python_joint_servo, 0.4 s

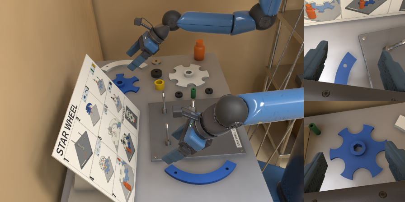R joints 8 -2 97 11 -47 165, 589 -251 978, 75 4 -66, 6 -100 0, 94. L joints 10 -15 112 23 -64 143, 471 205 966, 59 -25 -77, -39 -92 0, 82. Torso joints 832. Base. Camera 518 761 1611, 0 -76 -65, -100 5 -7
right.servo_j([0.133, -0.037, 1.700, 0.197, -0.826, 2.882])
right.gripper.move(0.094)
left.servo_j([0.174, -0.260, 1.950, 0.398, -1.109, 2.497])
left.gripper.move(0.082)
torso.move(0.832)
base.move(0.000, 0.000, 0.000)

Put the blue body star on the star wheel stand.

right.servo_j([0.135, -0.044, 1.710, 0.199, -0.828, 2.880])
left.servo_j([0.174, -0.268, 1.959, 0.398, -1.108, 2.496])
base.move(0.042, 0.007, 0.000)
